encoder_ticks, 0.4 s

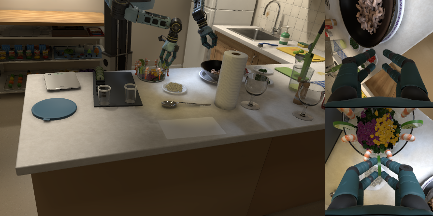R joints 69 23 -83 68 79 -89 -51, 512 -124 1038, -17 -1 -98, -10 99 0, 3, tips 18 -9 131, 19 10 131, -19 10 131, -19 -8 131. L joints 70 71 -95 118 35 -59 77, 511 309 1074, 57 12 -81, -80 -13 -58, 15, tips 19 16 131, 19 -15 131, -19 -16 131, -19 15 131. Torso joints 913. Base. Camera 1552 -1268 1570, -59 65 -47, 71 70 9
2832,2305,1103,2819,2946,1036,1464,3,18,-9,131,19,10,131,-19,10,131,-19,-8,131,2840,2850,963,3390,2441,1371,2919,15,19,16,131,19,-15,131,-19,-16,131,-19,15,131,913,0,0,2048

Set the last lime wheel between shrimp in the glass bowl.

2823,2312,1100,2828,2941,1044,1469,0,18,-7,130,19,7,130,-19,7,129,-19,-4,129,2840,2850,963,3390,2441,1371,2919,15,19,16,131,19,-16,131,-19,-16,131,-19,16,131,913,0,0,2048
